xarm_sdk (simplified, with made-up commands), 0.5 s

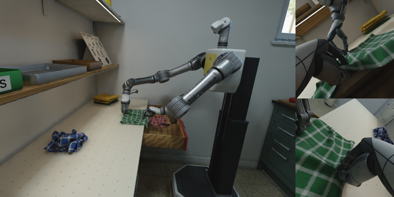R 717 -82 835, 2 3 -100, 0 100 3, 0, tips 18 45 133, 25 59 135, 6 57 135, -11 53 132. L 549 -46 815, 56 -13 -82, -80 18 -58, 0, tips 19 -51 131, 26 -65 134, 6 -62 139, -11 -60 132. Base. Camera 514 1200 1313, 2 -96 -26, -100 -4 7
right.set_servo_cartesian([717.3, -82.1, 835.0, 178.2, 1.0, 180.0])
right.set_gripper_position(0)
right.move_thumb(17.7, 44.5, 132.7)
right.move_index(25.1, 58.9, 135.1)
right.move_middle(6.4, 57.3, 134.7)
right.move_ring(-11.1, 53.3, 131.5)
left.set_servo_cartesian([548.7, -45.7, 814.8, -144.7, -0.1, -103.0])
left.set_gripper_position(0)
left.move_thumb(18.9, -51.3, 131.2)
left.move_index(25.9, -64.8, 133.8)
left.move_middle(5.6, -61.6, 139.1)
left.move_ring(-10.9, -59.8, 131.7)
base.move(0.0, 0.0, 0.0)

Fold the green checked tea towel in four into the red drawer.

right.set_servo_cartesian([718.5, -81.8, 849.5, 178.2, 1.0, 180.0])
right.move_thumb(17.8, 50.8, 130.3)
right.move_index(23.9, 53.0, 133.0)
right.move_middle(6.3, 54.8, 133.5)
left.set_servo_cartesian([549.7, -45.4, 834.4, -144.8, -0.1, -103.0])
left.move_thumb(20.1, -55.3, 129.4)
left.move_index(24.4, -57.5, 131.0)
left.move_middle(5.5, -54.7, 136.1)
left.move_ring(-10.9, -59.8, 131.5)
base.move(0.2, 0.1, 0.0)
